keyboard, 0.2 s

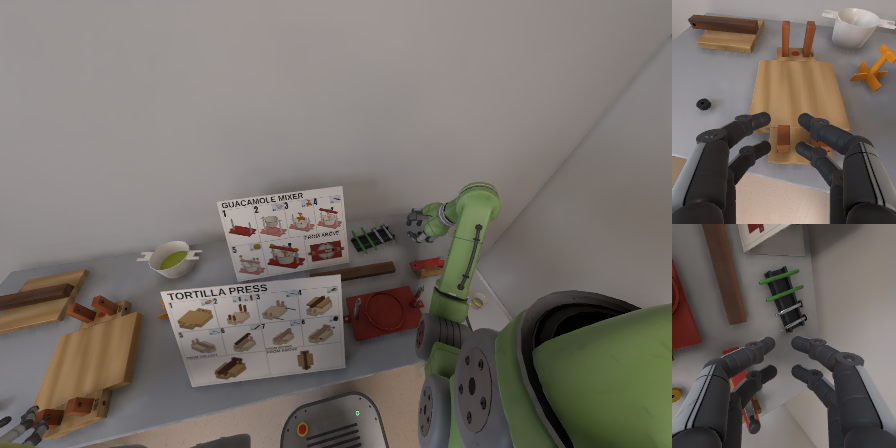R 256 542 480, -20 86 47, -2 -49 87, 17, tips 18 -17 147, 18 16 146, -18 16 146, -18 -16 147. L -667 637 7, -29 65 70, 93 1 38, 29, tips 18 22 146, 18 -23 146, -18 -23 146, -18 22 146. Base. Camera 753, 0 74 68, 100 0 0

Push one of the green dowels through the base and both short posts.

R> a16 f20 w13 k1 q14 l9 L> d1 r9 s1
